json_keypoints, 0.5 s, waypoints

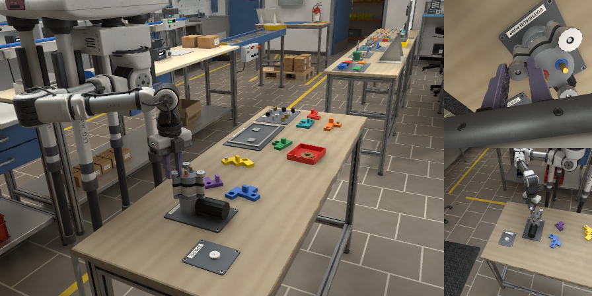R 556 -131 144, -1 0 -100, 19 98 0, 24. Base. Camera 1315 -788 628, -60 70 -39, 76 64 -4
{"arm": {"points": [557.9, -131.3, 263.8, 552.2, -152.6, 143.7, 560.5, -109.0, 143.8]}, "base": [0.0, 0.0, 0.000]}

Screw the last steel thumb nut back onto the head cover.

{"arm": {"points": [557.9, -130.0, 266.2, 551.3, -138.4, 146.3, 564.0, -122.9, 146.2]}, "base": [0.1, 0.2, 0.000]}
